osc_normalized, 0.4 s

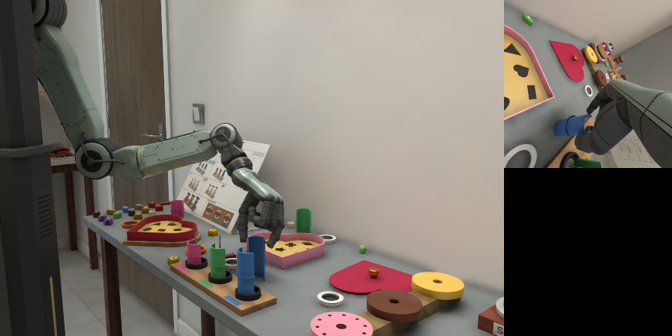R 51 -574 903, -33 10 -94, -29 -96 0, 33, tips 19 20 149, 20 92 150, 8 52 90, -13 48 79. Base. Camera -990 -809 1262, 96 23 -17, 23 -97 -1

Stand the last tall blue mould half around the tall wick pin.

[0.000, 0.000, 0.000, 0.000, 0.000, 0.000, 0.64, -0.004, 0.065, 0.000, 0.000, -0.044, 0.000, 0.000, 0.000, 0.000, 0.000, 0.000, 0.000, 0.000, 0.000, 0.000]
